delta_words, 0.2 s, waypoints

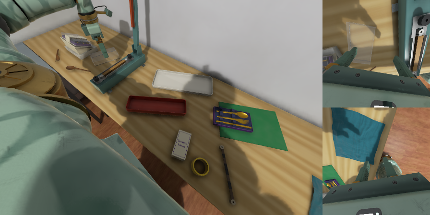R 431 249 -232, -1 100 0, -18 0 -98, 40. L -295 341 554, 0 100 -2, 45 -2 -89, 105. Base. Camera 424, 0 86 52, 100 0 0

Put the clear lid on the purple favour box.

R right 0 L left 26 down 24 away 32 ccw 2 tipleft 1 B500500500
